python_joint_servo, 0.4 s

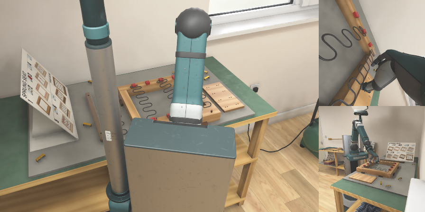R joints -1 17 121 -2 -37, 594 -2 109, 21 -36 -91, 87 50 0, 42, tips 15 8 124, 15 85 125, 6 44 74. Torso joints 569. Base. Camera -540 -33 830, 78 14 -61, 17 -99 -1
arm.servo_j([-0.012, 0.299, 2.120, -0.040, -0.654])
arm.gripper.move(0.042)
arm.move_thumb(0.015, 0.008, 0.124)
arm.move_index(0.015, 0.085, 0.125)
arm.move_middle(0.006, 0.044, 0.074)
torso.move(0.569)
base.move(0.000, 0.000, 0.000)

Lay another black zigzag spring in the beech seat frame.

arm.servo_j([-0.011, 0.335, 2.135, -0.089, -0.657])
arm.move_middle(0.006, 0.043, 0.074)
